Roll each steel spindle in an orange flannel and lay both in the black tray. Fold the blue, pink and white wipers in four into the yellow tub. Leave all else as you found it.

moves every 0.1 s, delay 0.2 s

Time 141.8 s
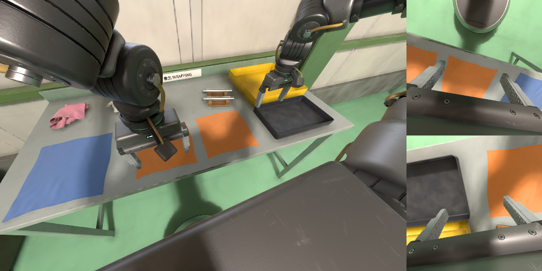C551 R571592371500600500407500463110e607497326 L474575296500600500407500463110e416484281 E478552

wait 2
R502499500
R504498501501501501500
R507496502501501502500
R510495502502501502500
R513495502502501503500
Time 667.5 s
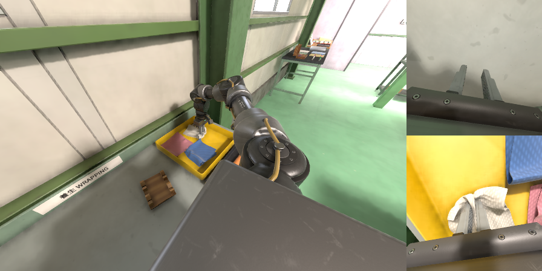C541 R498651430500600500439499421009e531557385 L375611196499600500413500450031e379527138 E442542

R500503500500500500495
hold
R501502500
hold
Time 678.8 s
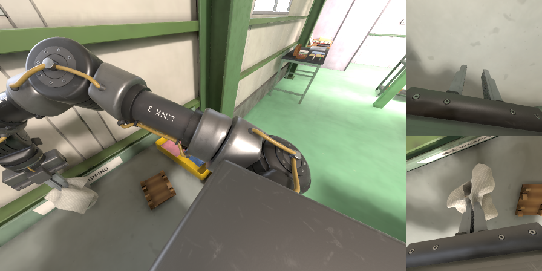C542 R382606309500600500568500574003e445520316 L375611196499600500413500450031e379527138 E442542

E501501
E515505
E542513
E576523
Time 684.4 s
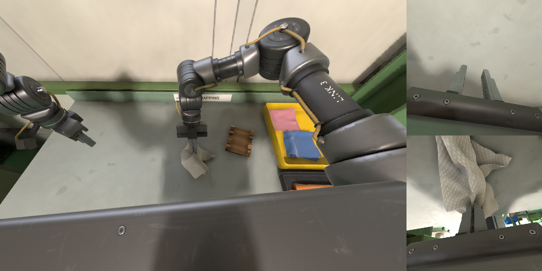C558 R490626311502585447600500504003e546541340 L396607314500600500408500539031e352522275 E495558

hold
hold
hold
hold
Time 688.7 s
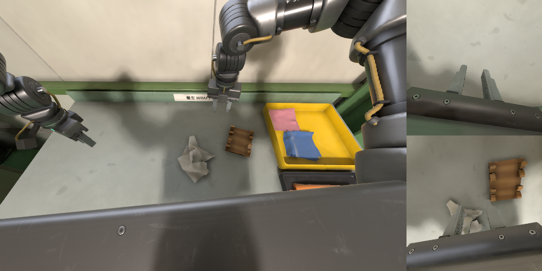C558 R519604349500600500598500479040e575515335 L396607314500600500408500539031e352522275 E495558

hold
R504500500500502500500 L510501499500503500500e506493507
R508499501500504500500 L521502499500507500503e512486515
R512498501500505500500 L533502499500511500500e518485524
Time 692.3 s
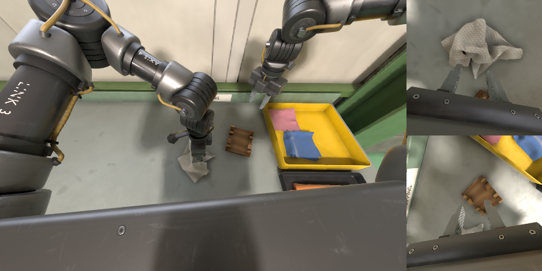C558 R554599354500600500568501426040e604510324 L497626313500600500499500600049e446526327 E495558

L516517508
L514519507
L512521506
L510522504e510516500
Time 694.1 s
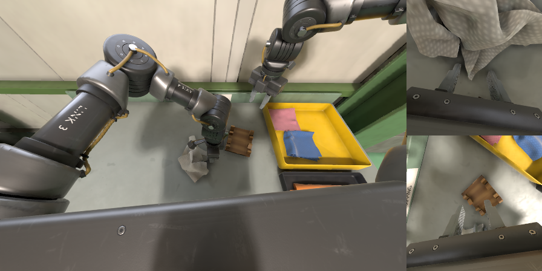C558 R554599354500600500568501426040e604509324 L509647319500600500499500600053e459544327 E495558

hold
L500500500
L500500500500500500490
L500500500
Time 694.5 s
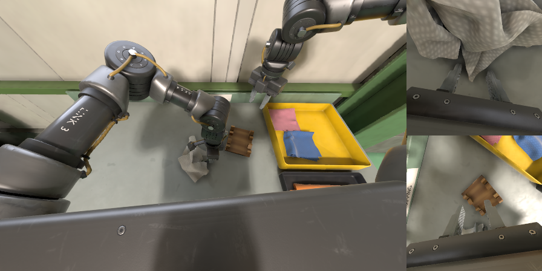C558 R554599354500600500568501426040e604510324 L509648318501600500499500600050e458547328 E495558

L500500500500500500490
hold
L500500500500500500490
hold
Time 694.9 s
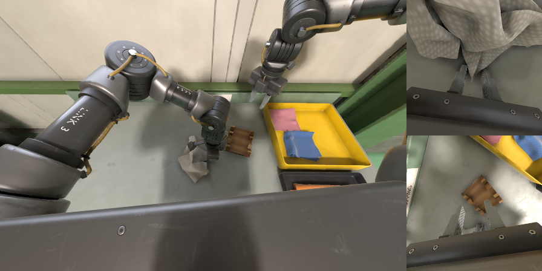C558 R554599354500600500568501426040e604510324 L509648318501600500499500600030e458547328 E495558

hold
hold
L500500500500500500492
hold
hold
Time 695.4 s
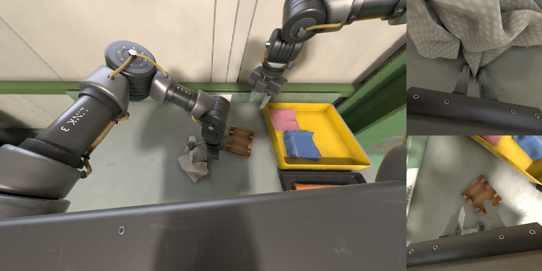C558 R554599354500600500568501426040e604510324 L509648318501600500499500600020e458547328 E495558

hold
L499500499500500500496
hold
L500500500
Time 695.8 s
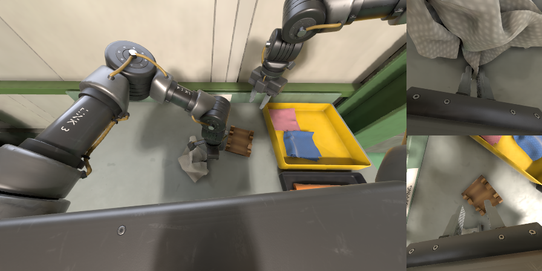C558 R554599354500600500568501426040e604510324 L509648318501600500499500600006e458547328 E495558

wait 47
L500500500500500500495
hold
hold
hold
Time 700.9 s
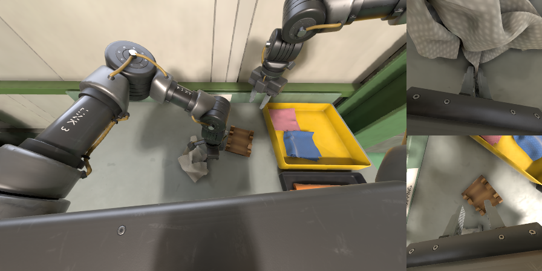C558 R554599354500600500568501426040e604510324 L509648318501600500499500600006e458547328 E495558

hold
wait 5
L498491500
L496482500
L494473501
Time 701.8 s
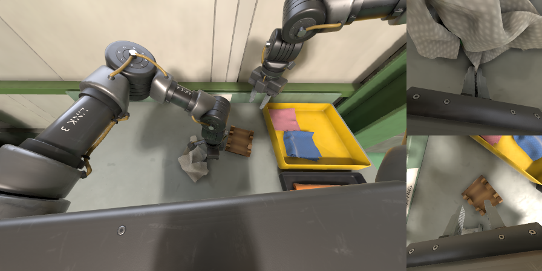C558 R554599354500600500568501426040e604510324 L509649318501600500499500600002e458547328 E495558

L492468501
L491464502500500499500
L490465502500501497500
L489465502500501496500
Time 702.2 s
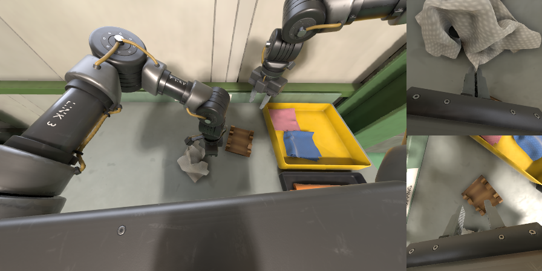C558 R554599354500600500568501426040e604510324 L507638319501600500499500600002e454540328 E495558

L489466503500500495500
L489466504500500494500e468475498
L488466504500500493500e466475496
L488466504500500492500
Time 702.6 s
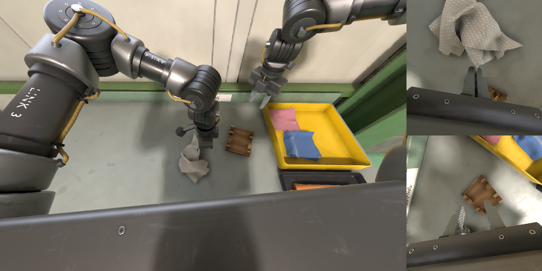C558 R554599354500600500568501426040e604510324 L503624320506600501500499600002e444529328 E495558

L488466504500500492500
L488466504500500492500
L488466504500501492500
L488467504500501493500
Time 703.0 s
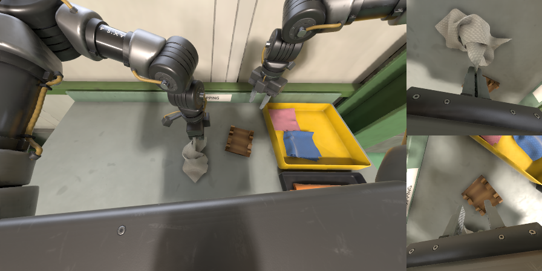C558 R554599354500600500568501426040e604510324 L498609322517598501500499600002e428520326 E495558

L488466504501500493500
L488466504501500492500
L488466504500500492500
L488466505500500493500e469488484
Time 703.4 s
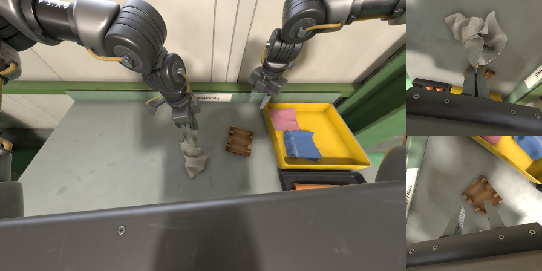C558 R554599354500600500568501426040e604510324 L493595323528596502500498600002e413514322 E495558

L489466505500500493500e472487483
L490465504500500493500
L491465504500501493500
L490465505500501493500
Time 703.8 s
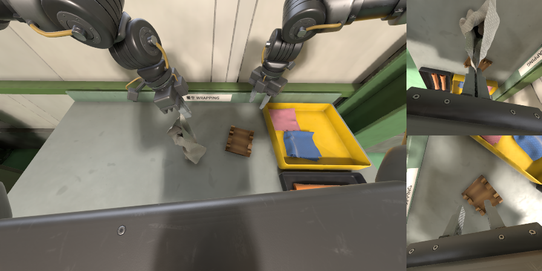C558 R554599354500600500568500426040e604510324 L488580325538592502500498600002e400509315 E495558

L491464506501500493500
L491464505501500494500
L492464505500500494500
L493464505500500494500e487491485
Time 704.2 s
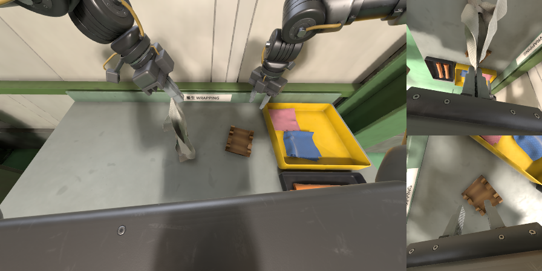C558 R554599354500600500568501426040e604510324 L484565327548588502501497600002e390507309 E495558

L492464505500500494500e488491485
L492464505501500494500e489492486
L492464505501500494500e490493488
L492464505501501494500e492494489
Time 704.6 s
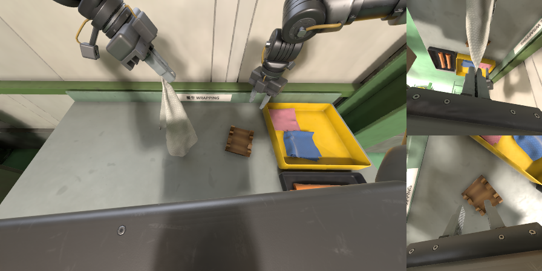C558 R554599354500600500568501426040e604510324 L480550329555583502501497600002e384503302 E495558

L492465505500501494500e493494489
L492464506500500494500e494493489
R500499500 L492464506500500494500e495493490
L493467504501500494500
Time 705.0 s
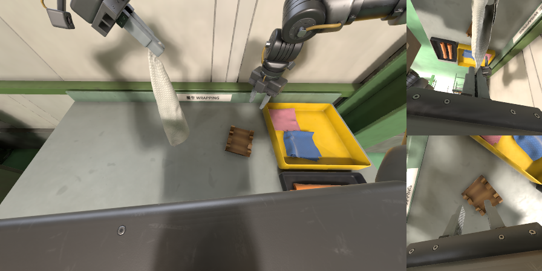C558 R554599354500600500568500426040e604510324 L477535332562578503501496600002e380500298 E495558

L494471504501500495500
L495477503500500496500
L497483502500500497500
L499491501
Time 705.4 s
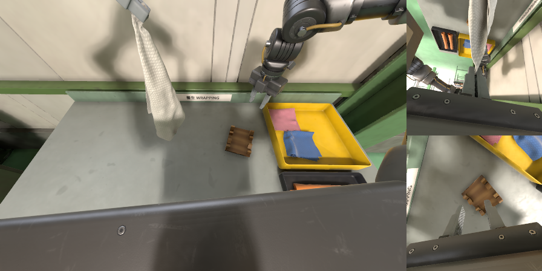C558 R554599354500600500568501426040e604509324 L474521334569573503501495600002e379497294 E495558

hold
L500500500
hold
hold
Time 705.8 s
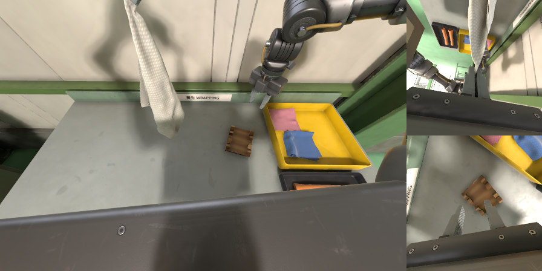C558 R554599354500600500568501426040e604509324 L473516334571571503501495600002e379496293 E495558

hold
hold
hold
hold
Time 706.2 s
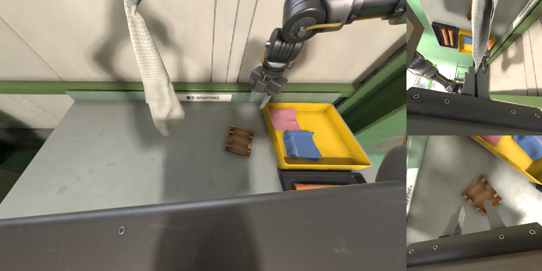C558 R554599354500600500568501426040e604509324 L473517334571571503501495600002e379496293 E495558

hold
hold
hold
hold
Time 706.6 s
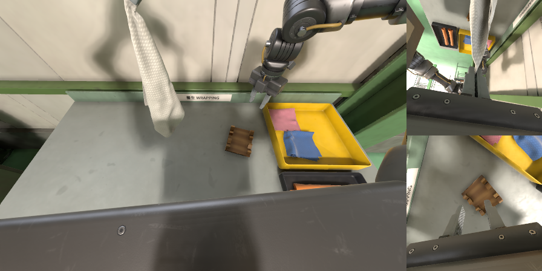C558 R554599354500600500568501426040e604509324 L473517334570571503501495600002e379496293 E495558

hold
hold
hold
hold
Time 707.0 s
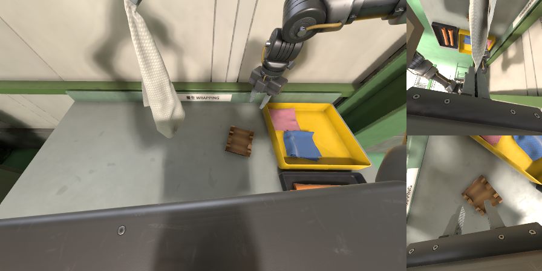C558 R554599354500600500568501426040e604509324 L473517334570571503501495600002e379496293 E495558

hold
hold
hold
hold
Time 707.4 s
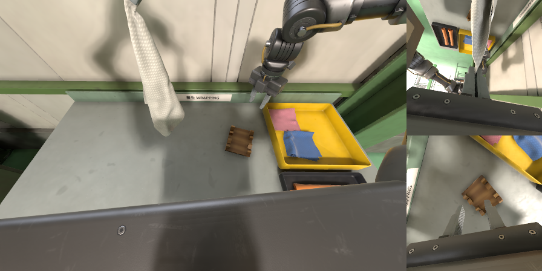C558 R554599354500600500568501426040e604509324 L473517334570571503501495600002e379496293 E495558

hold
hold
hold
hold
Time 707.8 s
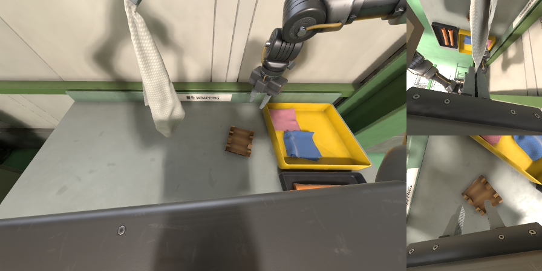C558 R554599354500600500568501426040e604509324 L473517334570571503501495600002e379496293 E495558

hold
hold
hold
hold
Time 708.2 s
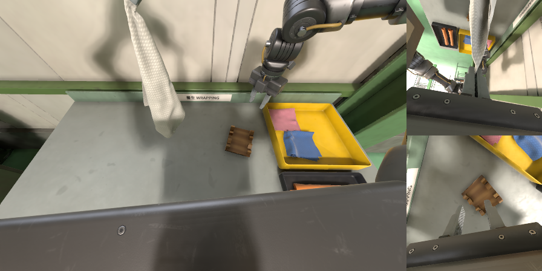C558 R554599354500600500568501426040e604509324 L473517334570571503501495600002e379496293 E495558

hold
hold
hold
hold
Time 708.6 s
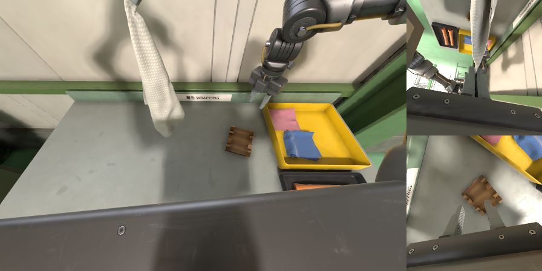C558 R554599354500600500568501426040e604509324 L473517334570571503501495600002e379496293 E495558

hold
hold
hold
hold
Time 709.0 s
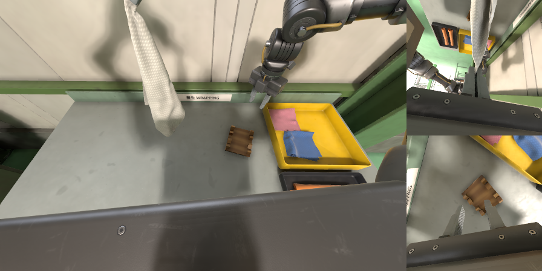C558 R554599354500600500568501426040e604509324 L473517334570571503501495600002e379496293 E495558

hold
hold
hold
hold
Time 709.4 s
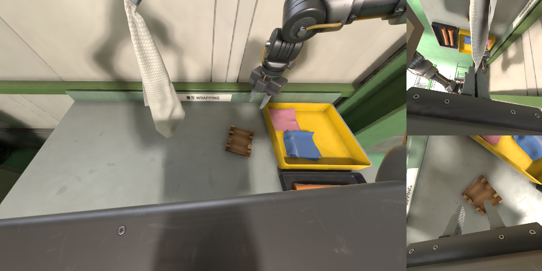C558 R554599354500600500568501426040e604509324 L473517334570571503501495600002e379496293 E495558

hold
hold
hold
hold
hold
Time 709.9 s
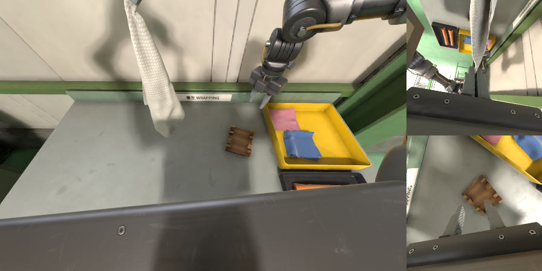C558 R554599354500600500568501426040e604509324 L473517334570571503501495600002e379496293 E495558

hold
hold
R499499501502498501500 L499500500503503501500
R498498501505495501500 L498501500505506502500
R497497501508492502500 L498502499508509504500
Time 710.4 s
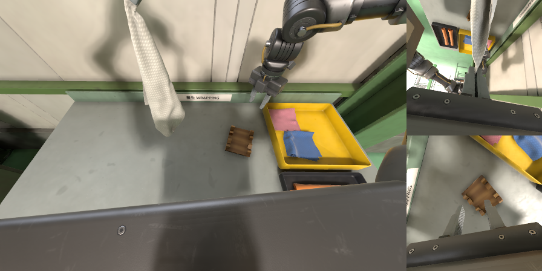C558 R554599354500600500568501426040e604509324 L473517334570571503501495600002e379496293 E495558

R496496502509490503500 L497502499510511505500
R495496502510489504500 L497502499511512506500
R495496502510489504500 L496503499511512506500
R495496502510489504500 L496503499511513506500
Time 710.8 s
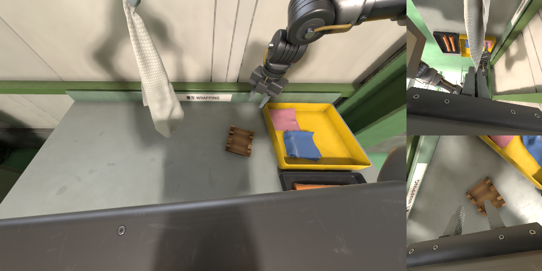C558 R553598355496599510575509434040e608509322 L472517334567574502513485598002e380494292 E495558

R495495502510489504500 L496502499511513506500
R495495502510489504500 L496503499510513506500
R494496501510489504500 L497503499510514506500
R494496501510489504500 L497503499510514505500
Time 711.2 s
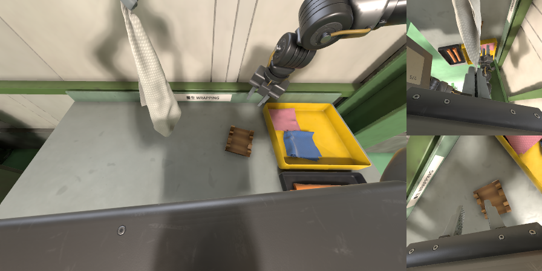C558 R551596356488597523583522449040e613510319 L470518334561579503533472590002e383489290 E495558

R495496501510489504500 L496502500510514505500e507488492
R495496501511490504500e515505491 L496502499509514506500e508487492
R495496500511490503500 L496502499508514506500e509488494
R495496499510489503500 L497503499508514506500e508489494
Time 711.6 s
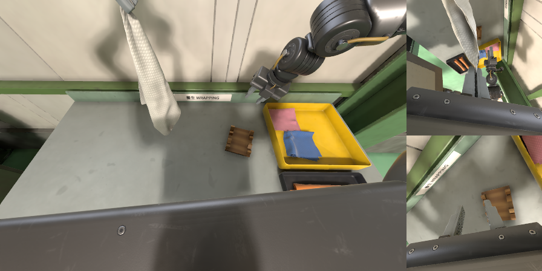C558 R548594356478591534589533468040e620513316 L469520334556583503552463577002e386485287 E495558

R494496499510489504500 L496503499508515506500
R494496499510489504500 L497503499508515506500
R495496498510489504500 L497502500508515505500
R495496498510489504500 L496502499508515505500
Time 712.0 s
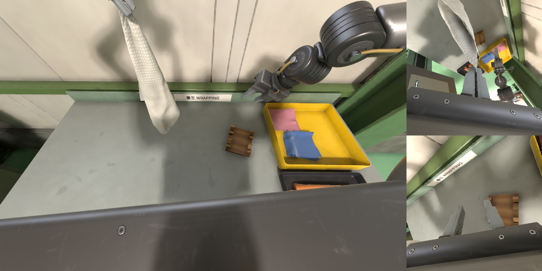C558 R546593356468584543590541487040e626517312 L467521333549587502570460559002e390480285 E495558

R494497498510489504500 L496503499507515506500
R494497498510489504500 L496503499507515506500
R495497497510489504500 L496503499507515506500
R494497495510489504500 L496502499506516505500
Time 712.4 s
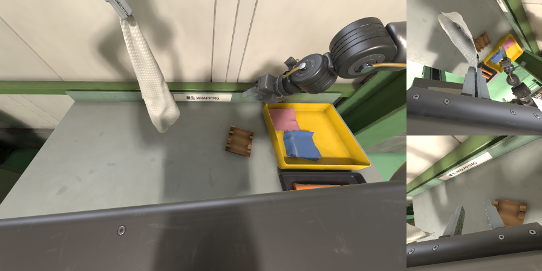C558 R544591356456575549588546508040e633524308 L465522333542591502584460538002e393476283 E495558

R494497495510489504500 L496502499506516505500
R494498495511489504500 L496503499506516506500
R494498495510489504500 L497503499506516506500
R495498494510489504500 L497503499505516505500
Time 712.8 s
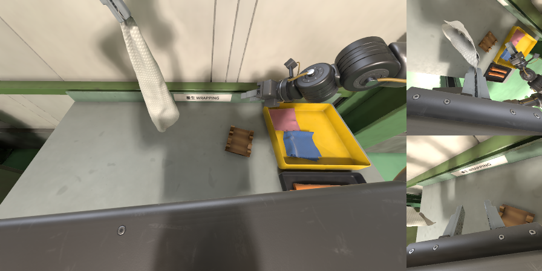C558 R541590354444565551583548529040e639532302 L464523333536593501592465514002e397473281 E495558

R495498493510489504500 L496502499504516505500
R495498493510489504500 L496502499504516505500
R494498493510489504500 L496502500504516506500
R495499493511489504500 L496503500504516506500
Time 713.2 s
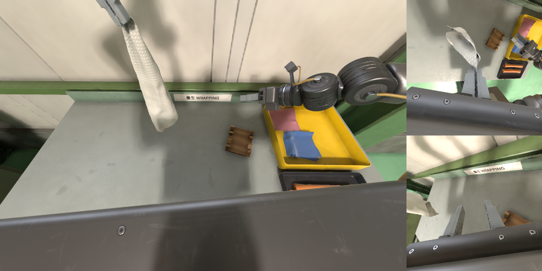C558 R539590352433554551574547548040e644540297 L462525333528596501595472490002e402469278 E495558

R496499492511489504500 L497503499504517505500
R496499491510489504500 L497502499504517505500e508497498
R495499491510489504500 L497502499503516504500
R494500491510489504500 L498501500503516502500e503501503
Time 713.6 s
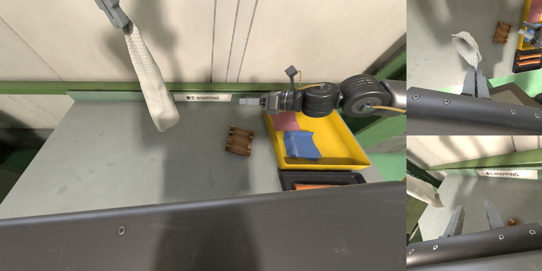C558 R537589349423543546563542566040e647546292 L461526333521598501592480466002e407466276 E495558

R495500490510489504500 L499500500503517501500
R495500490510489504500 L499500500503517500500
R495500489510489504500 L500500499503516500500
R495500489511489504500 L500500499503517500500e499501501
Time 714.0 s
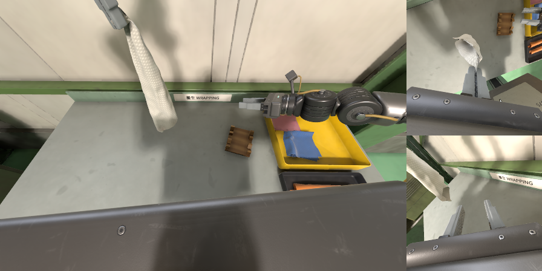C558 R535589345414532539549534581040e649550289 L460526332517598501581486444002e409466277 E495558

R496500489510489504500 L500500500503517500500
R496501489510489504500e498503503 L500500501503516500500
R496501489510489504500 L500500500503516500500
R495501488510489504500 L500499499503517500500e500500500
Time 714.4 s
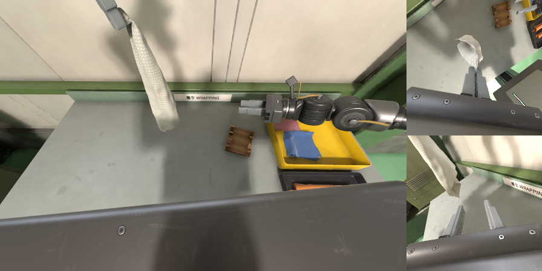C558 R533589340407522528533523591040e649553289 L460526332518598501565489425002e409466277 E495558

R496501488510490503500 L500499499503517500500
R496501488509490503500 L499500500503515500500e499502504
R497501490508491503500 L499500500502513500500
R497501493506493503500 L500500501502511500500
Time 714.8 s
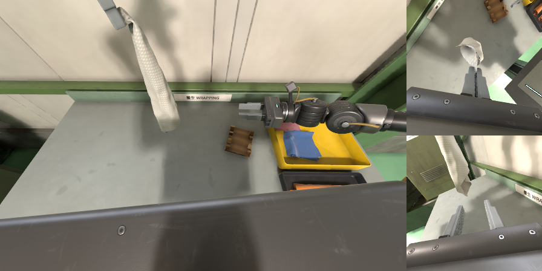C558 R531589335402514516518510598040e648554290 L460526332518598501545493411002e409465276 E495558

R498501494505495502500 L500500500501508500500
L500500499501504500500
R500500499501499500500
hold
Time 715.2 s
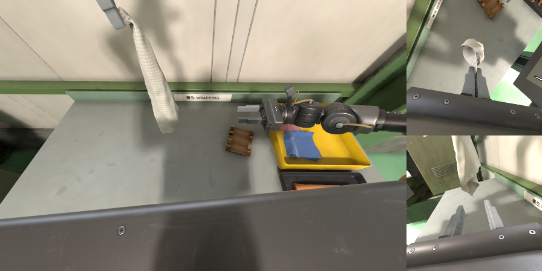C558 R530590332401509507507501600040e647556292 L460526332518598501531495405002e409466276 E495558

hold
hold
hold
hold
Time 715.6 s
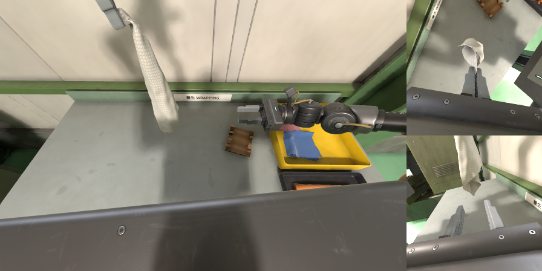C558 R530590332401509506506500600040e647556292 L460526332518598501530496405002e409466276 E495558

hold
hold
hold
hold
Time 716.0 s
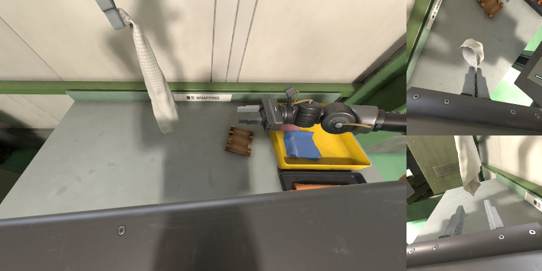C558 R530590332401509506506500600040e647556292 L460526332518598501530496405002e409466276 E495558

hold
hold
hold
hold
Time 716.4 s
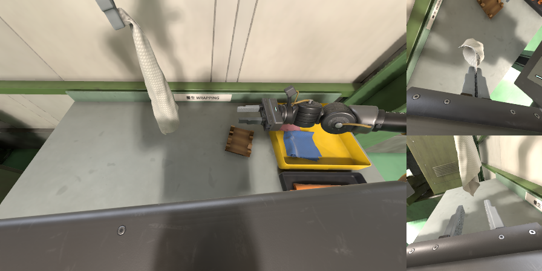C558 R530590332401509506506500600040e647556292 L460526332518598501530496405002e409466276 E495558

hold
hold
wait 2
R498499500500498500500 L502500500500504500500
R497499501500496500500 L503500500500508500500
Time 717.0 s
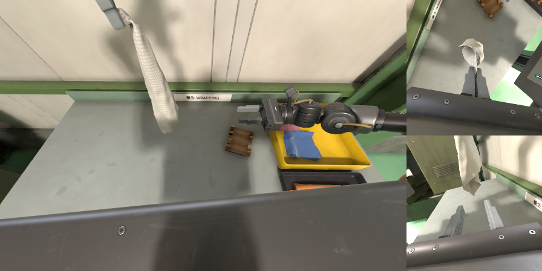C558 R530590332401509506506500600040e647556292 L460526332518598501530496405002e409466276 E495558

R495498503500494501500 L505500500500511500500
R494498504499492501500 L507499499500514500500
R494498504499491501500 L508500499500515500500
R494498503500492501500 L507500499500515500500
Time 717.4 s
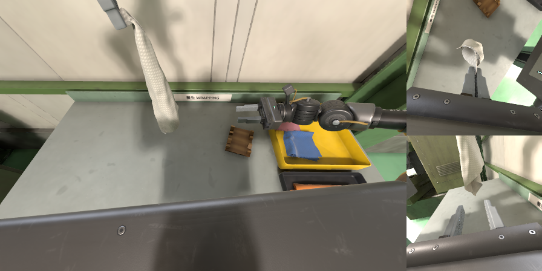C558 R529589332400508501501500600040e646555295 L461526332518598499520496402002e411465277 E495558

R494497503500492500500 L507500499500515500500
R494497503500491500500 L507499499500516500500
R494497503500491501500 L507500499500516500500
R494498504500492501500 L507500499500515500500
